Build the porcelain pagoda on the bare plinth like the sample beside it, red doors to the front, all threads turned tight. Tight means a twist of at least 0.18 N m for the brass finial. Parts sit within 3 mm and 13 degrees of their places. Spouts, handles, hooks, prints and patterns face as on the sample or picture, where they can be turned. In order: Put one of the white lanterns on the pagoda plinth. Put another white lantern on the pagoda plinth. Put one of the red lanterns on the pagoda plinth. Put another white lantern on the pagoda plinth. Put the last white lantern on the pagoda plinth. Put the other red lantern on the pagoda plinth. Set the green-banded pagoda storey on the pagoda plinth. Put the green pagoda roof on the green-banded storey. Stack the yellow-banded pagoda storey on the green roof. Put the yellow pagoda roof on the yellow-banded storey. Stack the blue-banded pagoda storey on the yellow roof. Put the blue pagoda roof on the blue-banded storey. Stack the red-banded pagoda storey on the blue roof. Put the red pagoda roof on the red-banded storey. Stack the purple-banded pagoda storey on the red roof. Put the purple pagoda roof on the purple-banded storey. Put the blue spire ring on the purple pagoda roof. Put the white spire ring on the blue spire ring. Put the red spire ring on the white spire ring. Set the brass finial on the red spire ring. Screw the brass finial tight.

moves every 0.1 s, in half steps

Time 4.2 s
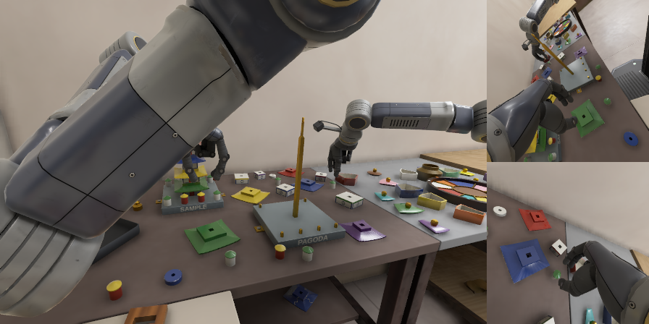C517 R582566447500600500514500599031t515524624i524570625m506570625r490540566l478539560e652514391 L482541362500600500410500457030t515476624i524431626m507430625r490460566l478461560e459526287

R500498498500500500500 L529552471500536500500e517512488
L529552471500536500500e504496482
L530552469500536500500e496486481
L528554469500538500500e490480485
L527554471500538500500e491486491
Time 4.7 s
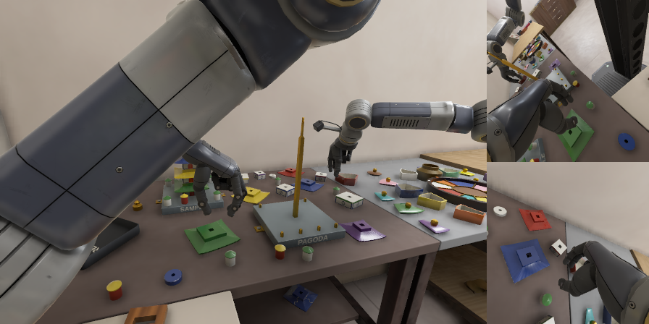C517 R582566447500600500514500599031t515524624i524570625m506570625r490540566l478539560e652514391 L490556354500600500400500492030t515476624i524431626m507430625r490460566l478461560e461525282

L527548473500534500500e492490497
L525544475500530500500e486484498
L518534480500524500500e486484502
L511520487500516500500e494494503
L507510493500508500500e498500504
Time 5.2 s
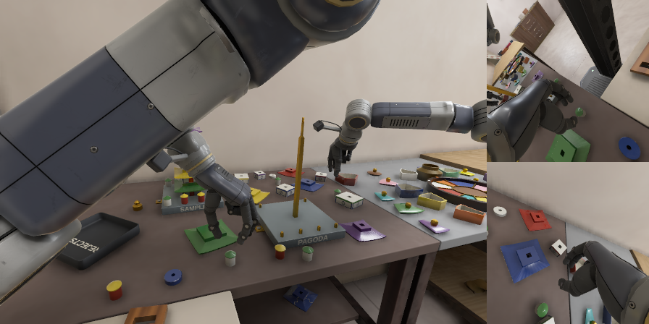C517 R582566447500600500514500599031t515524624i524570625m506570625r490540566l478539560e652514391 L495566349500600500401500514030t515476624i524431626m507430625r490460566l478461560e458521282

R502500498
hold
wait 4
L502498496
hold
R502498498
